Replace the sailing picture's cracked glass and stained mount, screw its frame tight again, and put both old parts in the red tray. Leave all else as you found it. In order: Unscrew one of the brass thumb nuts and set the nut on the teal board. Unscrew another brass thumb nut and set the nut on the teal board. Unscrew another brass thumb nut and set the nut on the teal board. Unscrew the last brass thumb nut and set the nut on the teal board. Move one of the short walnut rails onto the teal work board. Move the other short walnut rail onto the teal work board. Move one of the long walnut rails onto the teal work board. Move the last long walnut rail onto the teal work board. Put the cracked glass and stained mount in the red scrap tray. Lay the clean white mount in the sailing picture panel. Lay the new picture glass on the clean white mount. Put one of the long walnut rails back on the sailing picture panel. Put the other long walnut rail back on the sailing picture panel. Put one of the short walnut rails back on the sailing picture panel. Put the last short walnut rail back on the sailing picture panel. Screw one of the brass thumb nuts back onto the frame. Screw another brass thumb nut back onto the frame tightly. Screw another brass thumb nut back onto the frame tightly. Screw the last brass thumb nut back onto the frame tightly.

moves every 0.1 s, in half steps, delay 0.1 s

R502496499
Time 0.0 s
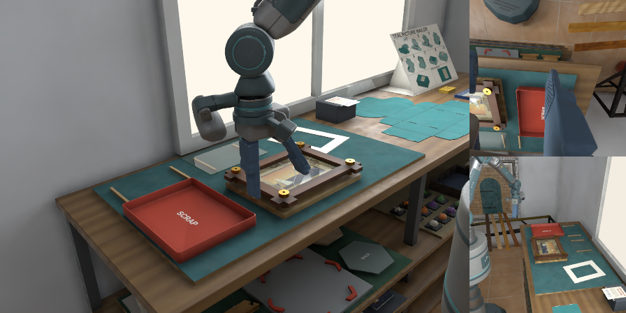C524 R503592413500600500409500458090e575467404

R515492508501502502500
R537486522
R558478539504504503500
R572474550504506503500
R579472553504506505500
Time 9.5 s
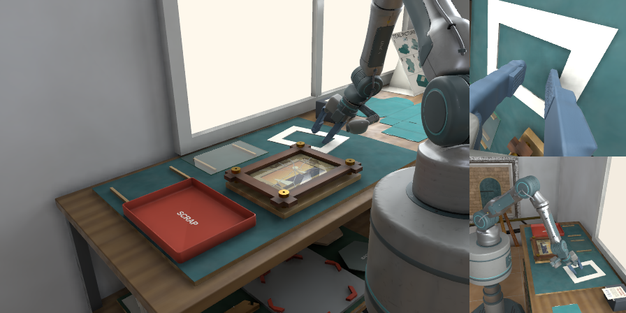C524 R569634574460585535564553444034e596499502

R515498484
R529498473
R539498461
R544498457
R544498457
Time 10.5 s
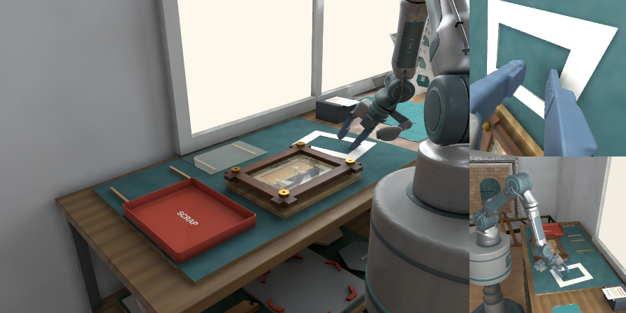C524 R588634557460585535564553444034e608494497

R545500459
R544500457
R544500457
R544500457
R546500456
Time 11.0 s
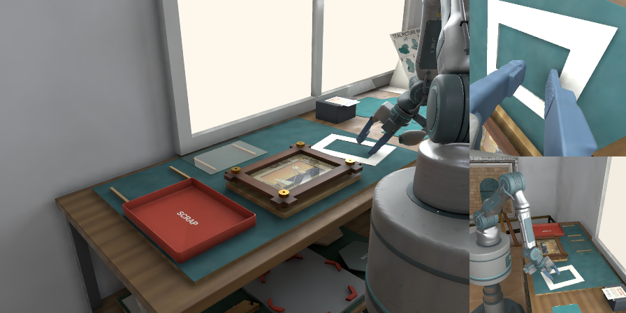C524 R601634547460585535564553444034e617491493

R546500456
R544500457
R544500457
R544500457
R541500461
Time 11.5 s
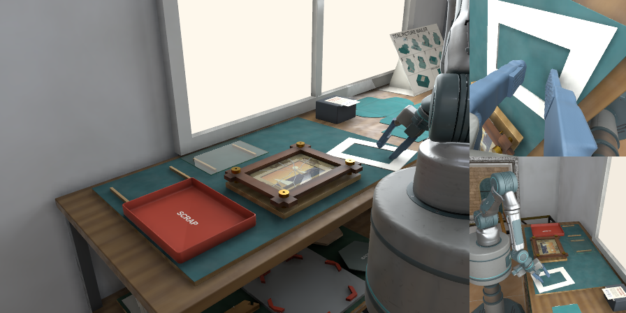C524 R613634536460585535564553444034e627490488

R530500470
hold
R503500496
hold
R499500498500500500500
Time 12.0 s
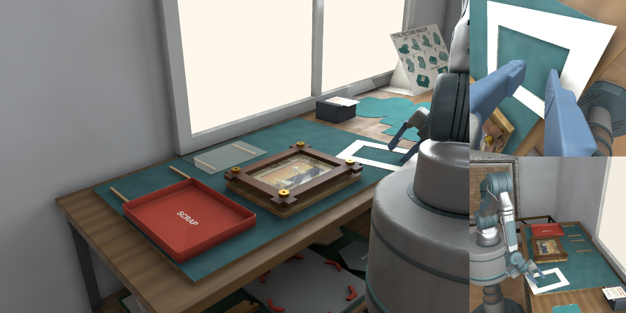C524 R618634531460585535564553444034e632489485

hold
hold
R512500488
R525498477
R533498471
R530498475
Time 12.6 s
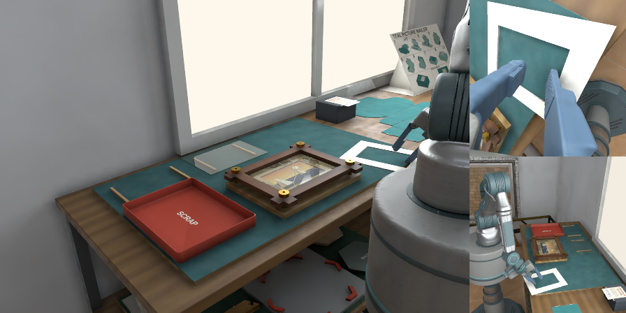C524 R622634528460585535564553444034e634489484

R523498478
R516498483
R513498485
R510498489
R504494494
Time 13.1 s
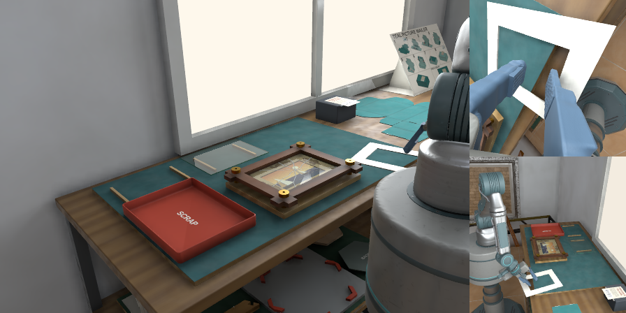C524 R627634524460585535564553444034e639489480

R499486498
R497456499
R494430496499498498504
R472428489496484495500
R447444481494468492500
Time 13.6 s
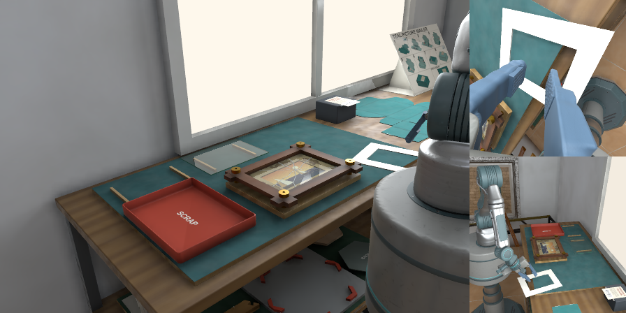C524 R626624523460585534565552445034e635482474

R425466473491452486500
R415486465491440482500
R411496458492430477500
R412498455494422474500
R420498458499418470500
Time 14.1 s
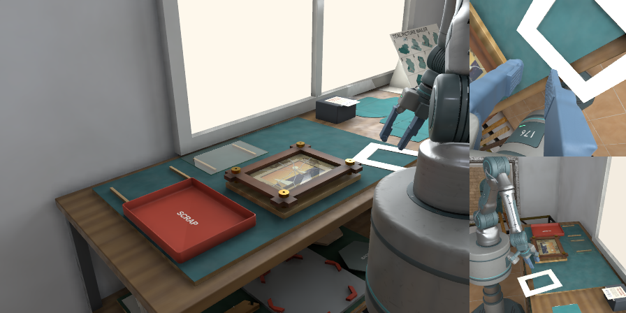C524 R605618514465594507592535485038e617474471

R427496464501418471500
R433492474507418472500
R435492484512418474500
R436490491514424478500
R438490496514432482500
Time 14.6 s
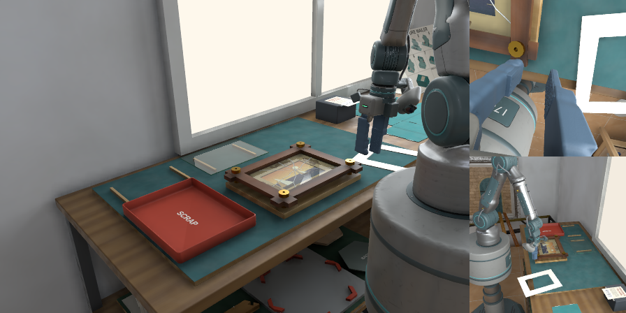C524 R586618508493600496582508557038e596470467

R445490500514442487500
R453492500511454490500
R472494498506474495500
R490498498502490499500
hold
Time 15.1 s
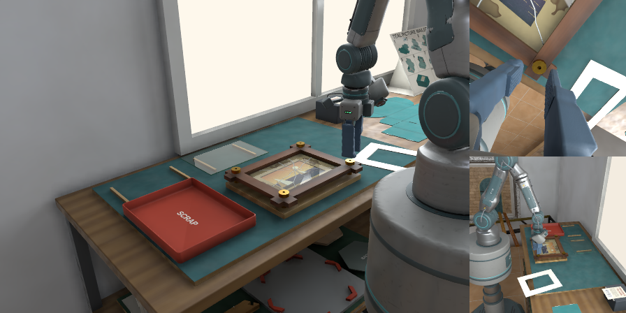C524 R574616507504600505552494585038e586469462

hold
hold
hold
R503498496
R504498498
hold
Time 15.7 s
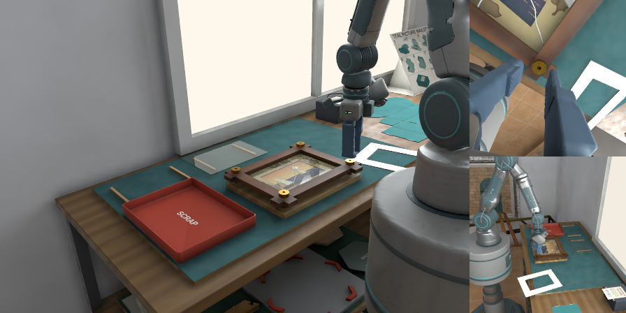C524 R575616507504600505552494585038e586469462

hold
hold
R499518498500512500496
R496536497500522500500
R495540498500518500500
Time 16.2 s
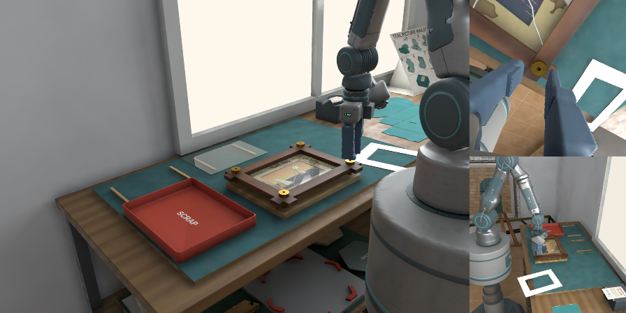C524 R575620508504600504559494581034e584471466

R496530497502506499497
R498516496
hold
R500500496501500502497
hold
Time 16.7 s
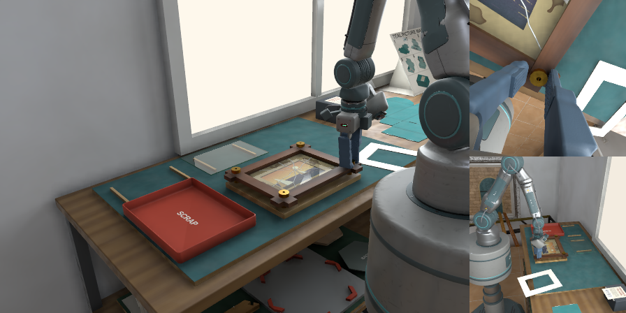C524 R574625508504600505561493579028e582473470

R500500496
hold
R498500496499500498489
hold
hold
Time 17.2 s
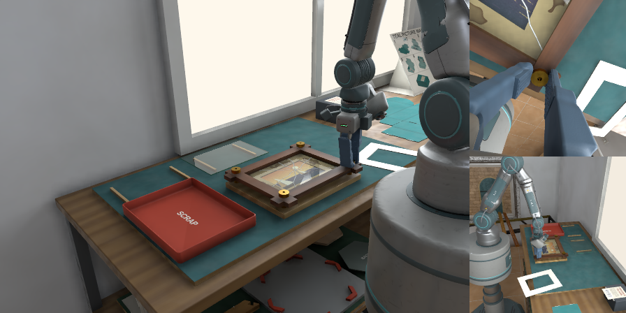C524 R574625507505600505561493579024e582473470

hold
R499500498499500503492
hold
hold
hold
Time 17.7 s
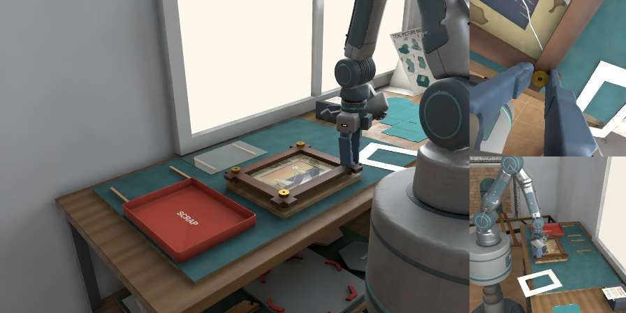C524 R574625507504600505561494579023e582473470

R496498500500452500500
R490498502500406500500
R487500502500390500500
R487500500500392500500
R488500497500394500500
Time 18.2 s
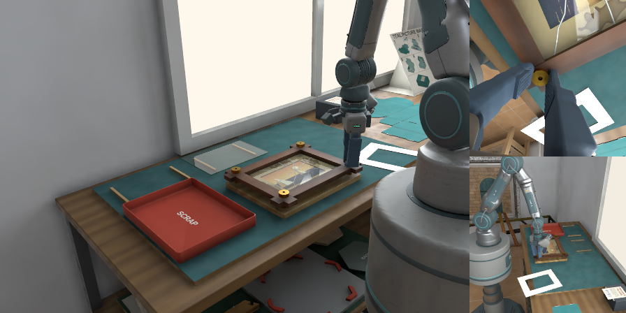C524 R572625508501600506500494600023e583473470

R486500493501394502500
R487500491501394502500
R490500487500392500500
R491500486500388500500
R492500484498386501500
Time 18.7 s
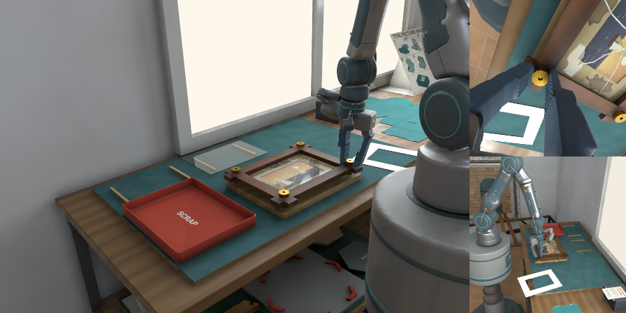C524 R569624507496600504416494554023e583473470

R496500482498386501500
R499500483498384501500
R502500481498384501500
R505498482498384501500
R508498485498384501500
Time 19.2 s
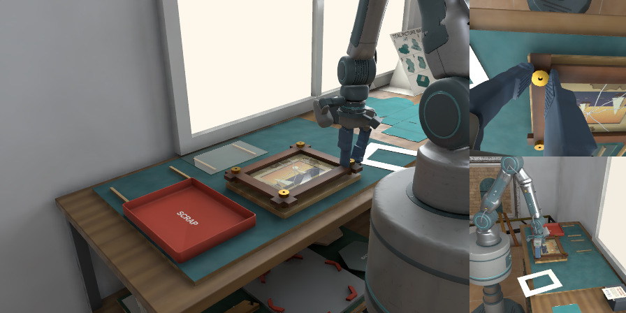C524 R569624503495600498419494442023e583473470

R511500486498384501500
R513500490497386499500
R514498491497386499500
R515498495497384499500
R514498498497384499500
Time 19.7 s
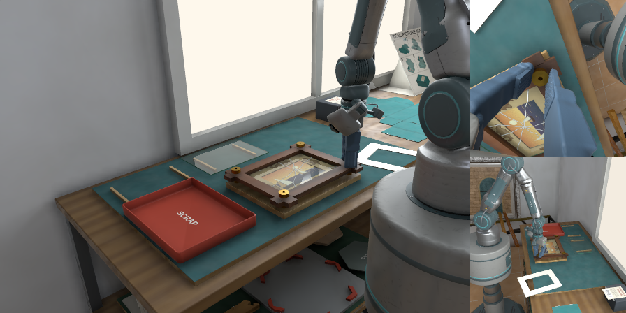C524 R572624502500600495502495400023e583473470

R515498499497386499500
R513500505498386501500
R512500506499386498500
R511500508499386498500
R507500510499384498500
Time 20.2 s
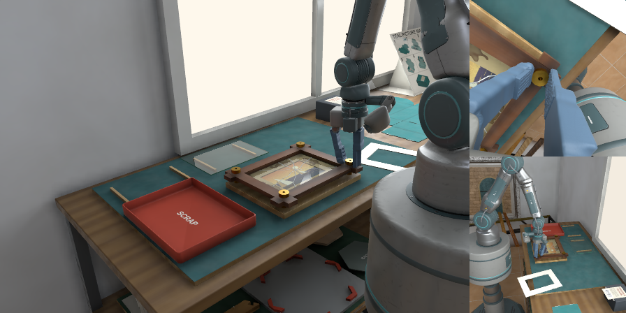C524 R574624503505600497589494455023e583473470

R503500512500384500500
R502498508500412500510
R502498504500458500509
hold
R502498499
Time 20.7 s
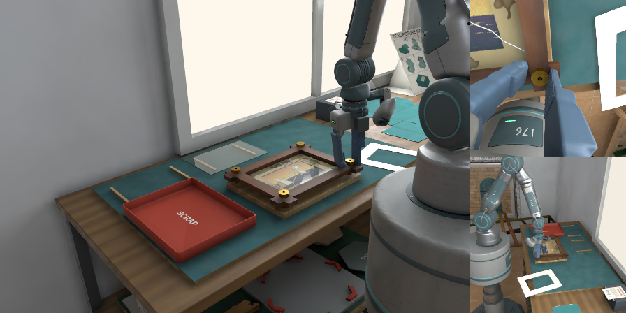C524 R575624505506600501596494526032e583473470

R502498499502500499500
R502496499
R502496495500526500500
R504498489500574500500
R502498486500606500500
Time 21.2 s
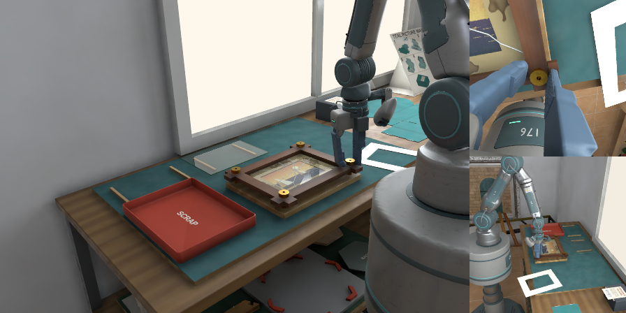C524 R575624505506600500599494512032e583473470

R497498484500616500500
R492498484500618500500
R490498485500618500500
R489498490500618500500
R488498493500618500500
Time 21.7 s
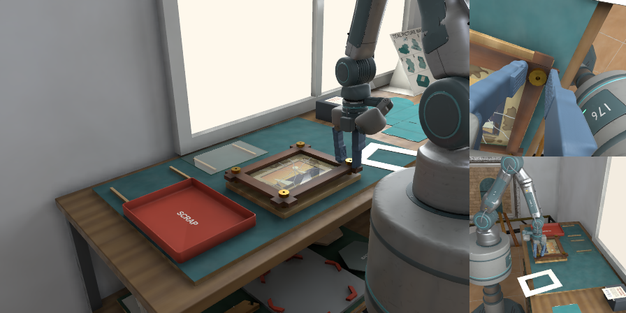C524 R574624501503600495556494417032e583473470

R487498495500618500500
R486498498500618500500
R485498501500616500500
R486498504500616500500
R488498508500618500500
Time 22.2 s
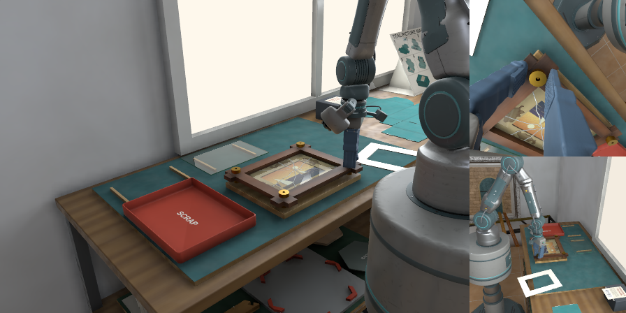C524 R570624502497600495442494419032e583473470

R492498511503618501500
R494498512502616499500
R496498511500616500500
R500498513502618499500
R502498514502618499500
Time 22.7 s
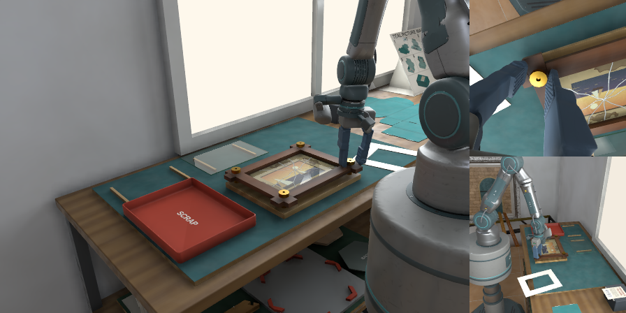C524 R568624505494600500400494505032e583473470

R505498511502614499500
R509498509502610499500
R510498506500608500500
R512498506500608500500
R514498502502608499500
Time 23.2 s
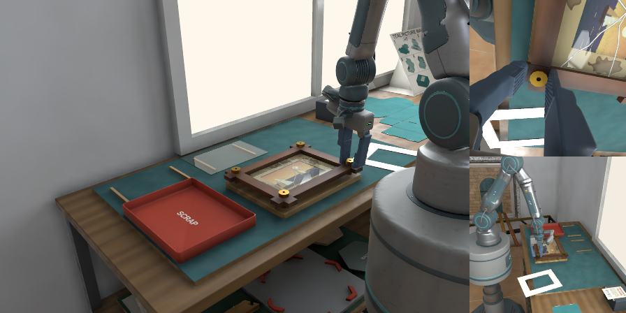C524 R570624508497600505455494589032e583473470

R515498499502608499500
R514498498502608499500
R514498496500610500500
R512498492500610500496
R507498492499574498500
